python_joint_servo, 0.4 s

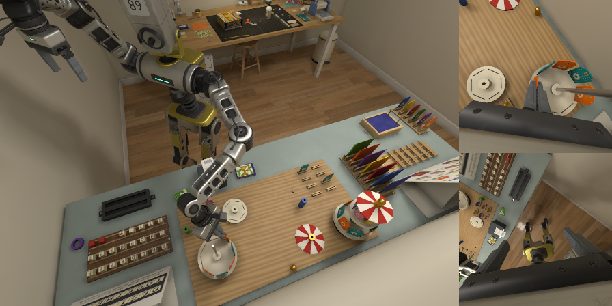R joints 154 1 -130 47 -23 115 -143, 398 -67 565, 0 0 -100, 0 -100 0, 110. L joints 85 52 -94 66 -119 90 106, 531 498 129, 0 51 -86, 100 -1 -1, 1. Torso joints 468. Base. Camera 682 620 921, -51 -27 -82, -44 90 -2
right.servo_j([2.692, 0.022, -2.263, 0.815, -0.393, 2.009, -2.493])
right.gripper.move(0.110)
left.servo_j([1.479, 0.901, -1.641, 1.151, -2.083, 1.563, 1.851])
left.gripper.move(0.001)
torso.move(0.468)
base.move(0.000, 0.000, 0.000)

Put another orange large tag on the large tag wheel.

left.servo_j([1.470, 0.897, -1.642, 1.142, -2.085, 1.552, 1.852])
left.gripper.move(0.000)
